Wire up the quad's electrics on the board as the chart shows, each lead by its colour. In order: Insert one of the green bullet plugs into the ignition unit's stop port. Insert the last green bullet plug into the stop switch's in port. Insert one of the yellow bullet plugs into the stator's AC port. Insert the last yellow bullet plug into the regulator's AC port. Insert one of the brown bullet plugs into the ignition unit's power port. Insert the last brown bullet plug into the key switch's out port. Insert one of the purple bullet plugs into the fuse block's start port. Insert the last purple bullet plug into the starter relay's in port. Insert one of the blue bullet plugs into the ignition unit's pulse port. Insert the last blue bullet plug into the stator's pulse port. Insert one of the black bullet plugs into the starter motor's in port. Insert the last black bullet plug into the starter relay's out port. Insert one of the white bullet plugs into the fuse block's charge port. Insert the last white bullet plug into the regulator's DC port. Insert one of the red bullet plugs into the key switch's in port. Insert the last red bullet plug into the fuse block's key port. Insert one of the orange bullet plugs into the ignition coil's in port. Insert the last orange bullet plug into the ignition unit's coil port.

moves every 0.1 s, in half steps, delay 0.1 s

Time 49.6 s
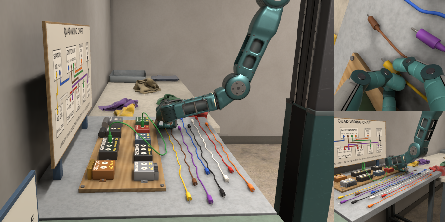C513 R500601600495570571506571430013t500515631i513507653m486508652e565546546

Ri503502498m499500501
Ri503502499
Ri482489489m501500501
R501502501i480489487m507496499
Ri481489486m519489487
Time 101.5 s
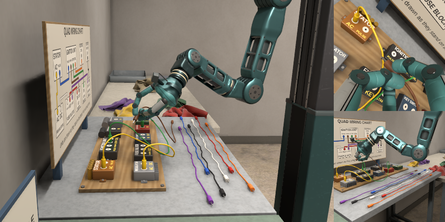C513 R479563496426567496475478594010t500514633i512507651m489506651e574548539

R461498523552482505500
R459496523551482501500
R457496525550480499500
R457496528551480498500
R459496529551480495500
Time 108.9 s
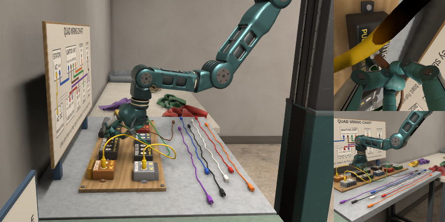C513 R454586513431568525436426523005t500515631i508505650m492504650e543533527

R501530501
R501532501
R503534500
hold
R506528500
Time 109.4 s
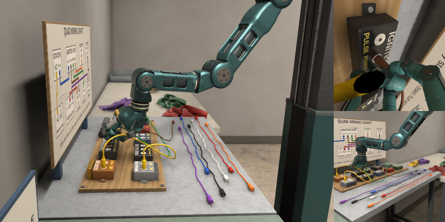C513 R453588513430567525438426524005t500515630i508504649m492504649e543533527

R506512500
R504496501
R503494500
hold
hold
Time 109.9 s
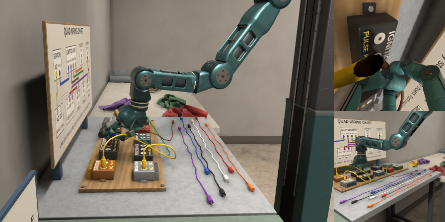C513 R453587513431568525436427523005t500515630i508504650m492504649e543534527

hold
Ri498499497m502499497
Rt500500499i510506499m490506499
hold
Ri510506498m490506498
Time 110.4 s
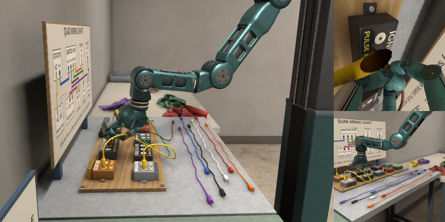C513 R453587513432569525436427523008t500515630i510506649m490506649e543533527

R501500501i503502502m497502502
Ri498499504m502499504
Ri495497503m505497503
Rt500500501i496498502m503498502
hold
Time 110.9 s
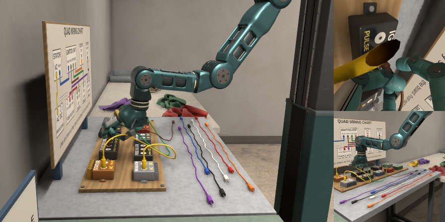C513 R454587513431568525436427523017t500515630i516509652m484509651e543534527

hold
Rt500500501
Rt500499502
hold
Rt500499502
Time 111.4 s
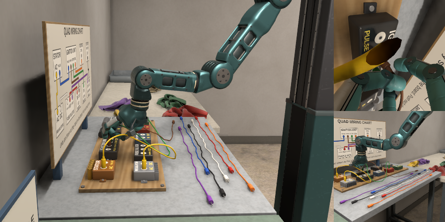C513 R454587513431568525436427523015t500515631i514508652m486508652e543534527

Rt500499503
Rt500499501
Rt500500499
Rt500500498
hold
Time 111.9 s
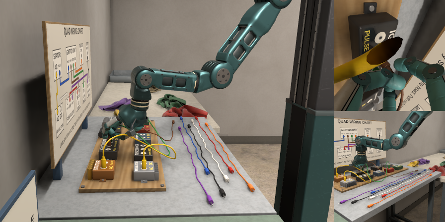C513 R454587513431568525436427523015t500515632i514508652m486508652e543534527

hold
hold
R517482495
R537462486500500503500
R560442481504500507500
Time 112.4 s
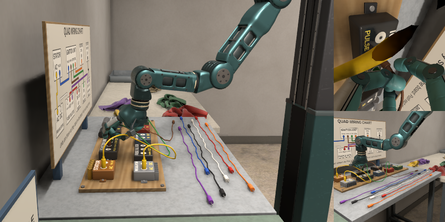C513 R455586513431568525436427523015t500515630i514508652m486508652e544534527

R574430481508500511500t500500501
R565440495514498512500
R532468505t500499501
R507492504t500499501
Rt500499502
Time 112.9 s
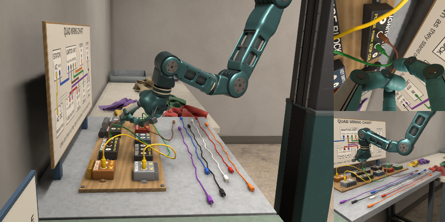C513 R469572510426561528441421518015t500515631i514508652m486508652e557541527

R497502500
R506494506504498501500t500500502
R517484512510496504500t500500501
R525480515514496506500t500501497
R525478517515496507500
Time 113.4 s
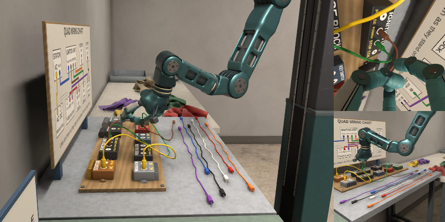C513 R470570512425560529442420514014t500514634i514508652m486508652e558542528

R519486546525490503500
R513494585541486496500t500500499
R512500611550482491500
R515502616551482487500
R519504615551484484500
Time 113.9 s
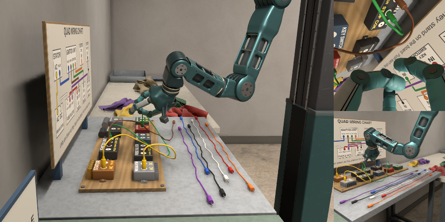C513 R475567528422551536442420485015t500515630i514508652m486508652e565545533

R524502611551484481500
R529502605550484480500t500500501
R534502601548484475500
R537500598546484472500t500500501
R540498593544484468500t500500501
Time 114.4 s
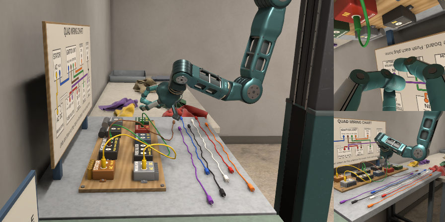C513 R481568556424546546435447445015t500515631i514508652m486508652e575549540

R541502585540484464500t500499501
R541506580536484460500t500499502
R538514574532486455500t500499502
R537522567529488455500t500500501
R536528563526488452500t500501497
